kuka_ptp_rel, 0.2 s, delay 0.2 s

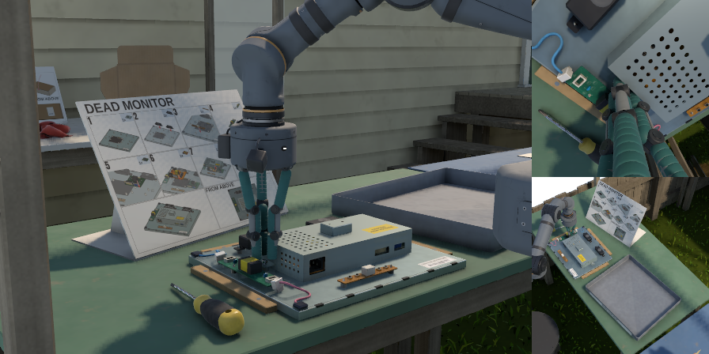R joints 45 -84 60 67 -17 62 22, 538 189 47, 0 0 -100, 1 -100 0, 12. Torso joints 815. Base. Camera -252 756 362, 79 -57 -20, -59 -81 0

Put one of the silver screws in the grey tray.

PTP_REL {A1 0.08, A2 -0.10, A3 0.49, A4 0.00, A5 0.18, A6 -0.60, A7 0.22}
